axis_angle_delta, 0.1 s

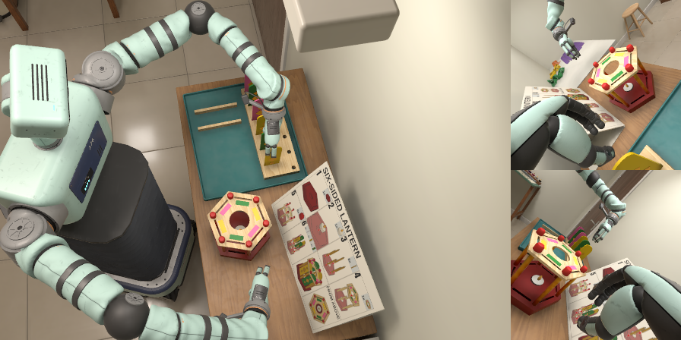R 585 -162 200, -3 32 -95, 7 94 32, 25, tips 13 21 104, 18 58 105, 3 59 105. L 526 224 220, -1 4 -100, -32 95 4, 25, tips 13 -21 105, 20 -58 105, 5 -59 105. Base. Camera 602 -368 1439, -7 38 -92, 97 23 2

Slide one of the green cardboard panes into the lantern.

right gripper: 2.5; thumb: 0.0 0.0 0.0; index: 0.0 0.0 0.0; middle: 0.0 0.0 0.0
left position: -0.8 4.9 -1.0; rotation: 0.13 0.11 0.99 5.1; gripper: 2.2; thumb: 0.1 -0.5 -0.1; index: 0.0 0.3 -0.1; middle: 0.0 0.4 -0.1
base: 0.0 0.0 0.0
